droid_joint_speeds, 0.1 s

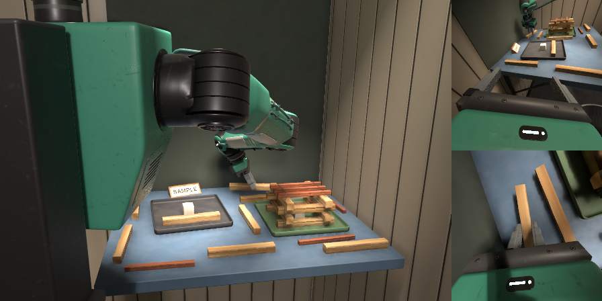R joints 69 21 -84 50 -132 84 -56, 776 -309 39, 13 -46 -88, -99 -4 -13, 21. L joints -23 50 -4 121 111 -30 88, 447 243 112, 57 -79 -24, -81 -49 -30, 110. Torso joints 713. Base. Camera -540 -314 510, 96 8 -25, 8 -100 0

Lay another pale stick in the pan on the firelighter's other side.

[0.04, 0.12, -0.01, 0.45, 0.01, 0.19, 0.14, 1.00, 0.00, 0.00, 0.00, 0.00, 0.00, 0.00, 0.00, 0.00, -0.001, 0.000, 0.000, 0.00]
